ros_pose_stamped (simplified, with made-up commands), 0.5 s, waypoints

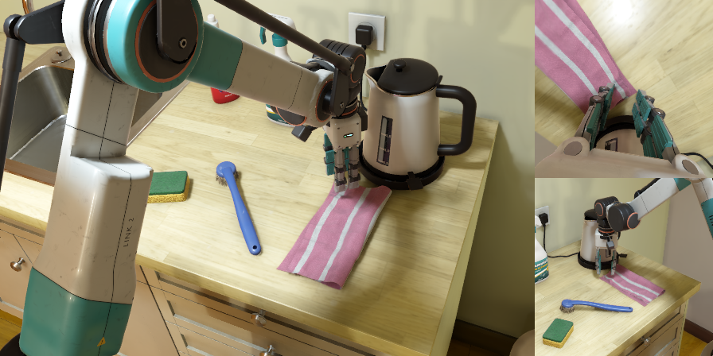R 668 32 960, 0 0 -100, 62 79 0, 42. Camera -9 -417 1722, 53 51 -68, 61 -78 -11
pose: {position: {x: 0.6677, y: 0.0316, z: 0.9604}, orientation: {x: 0.328, y: 0.945, z: 0.000, w: 0.001}}
gripper: {position: 0.0420}

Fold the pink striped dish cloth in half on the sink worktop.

pose: {position: {x: 0.6682, y: 0.0316, z: 0.9327}, orientation: {x: 0.327, y: 0.945, z: 0.000, w: 0.001}}
